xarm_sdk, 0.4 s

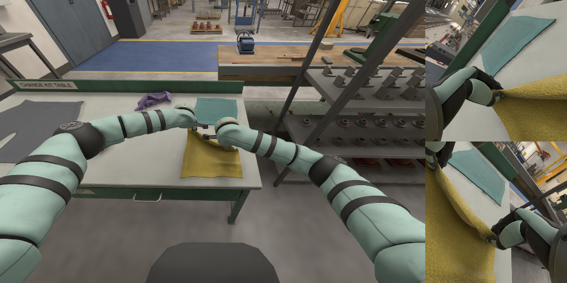R 544 -70 265, 0 0 -100, 94 -35 0, 3, tips 14 28 105, 18 44 106, 4 44 106. L 641 92 251, 0 0 -100, -100 0 0, 0, tips 14 -35 103, 19 -46 105, 6 -45 104. Base. Head 0 42. Camera 142 0 752, 65 0 -76, 0 -100 0
right.set_servo_cartesian([543.9, -69.6, 265.3, -179.9, 0.2, 69.5])
right.set_gripper_position(35)
right.move_thumb(13.9, 28.0, 104.6)
right.move_index(17.8, 44.0, 105.8)
right.move_middle(4.5, 43.9, 106.0)
left.set_servo_cartesian([640.7, 91.5, 250.8, -179.9, 0.0, -89.9])
left.set_gripper_position(0)
left.move_thumb(13.6, -35.1, 103.0)
left.move_index(18.8, -45.7, 104.9)
left.move_middle(5.6, -45.1, 104.4)
base.move(0.0, 0.0, 0.0)
head.move(0.1, 41.9)

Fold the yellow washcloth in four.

right.set_servo_cartesian([572.0, -88.0, 274.2, -180.0, 0.2, 77.5])
right.set_gripper_position(0)
right.move_thumb(18.5, 67.1, 81.8)
right.move_index(14.8, 16.1, 89.8)
right.move_middle(4.1, 28.6, 96.9)
left.set_servo_cartesian([645.1, 95.0, 257.6, -180.0, 0.0, -89.9])
left.move_thumb(18.2, -67.7, 82.4)
left.move_index(15.4, -21.7, 90.9)
left.move_middle(4.5, -33.6, 98.0)
head.move(-0.1, 41.9)
